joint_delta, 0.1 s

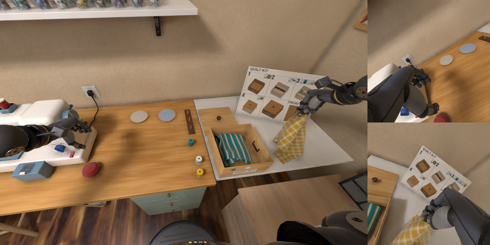R joints 36 102 -43 105 81 -48 39, 466 -538 270, 4 10 -99, 92 -38 0, 0, tips 15 38 125, 21 50 126, 3 47 126, -12 47 122, -27 49 110. L joints 52 85 -60 126 53 -49 55, 489 322 226, 14 -14 -98, -99 0 -14, 55, tips 15 -12 124, 21 -81 125, 4 -82 125, -13 -82 122, -28 -84 110. Torso joints 698. Base. Head -8 48. Camera 128 -11 658, 66 -9 -74, -14 -99 0

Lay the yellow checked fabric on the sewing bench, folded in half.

R509515505514499506522500t504535482i497479490m503490494l500500500 L500502500501500502500501t500500500i500501500m500501500r500501500l500501500 B500500500
